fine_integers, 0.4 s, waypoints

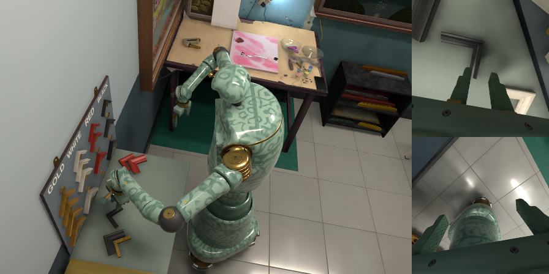R 300 -377 -8, 0 1 -100, -56 -83 0, 110. L 559 247 67, 17 -2 -99, 65 -75 13, 29. Base. Camera 322 1000 1389, -9 -67 -74, -99 0 12
30026,-37728,-786,-29996,9158,30,11000,55868,24666,6740,28585,10788,2345,2879,0,0,0

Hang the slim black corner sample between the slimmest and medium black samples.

30028,-37738,-742,-29991,9157,32,11000,55472,24774,5682,29334,11188,-78,2879,-9,1,8
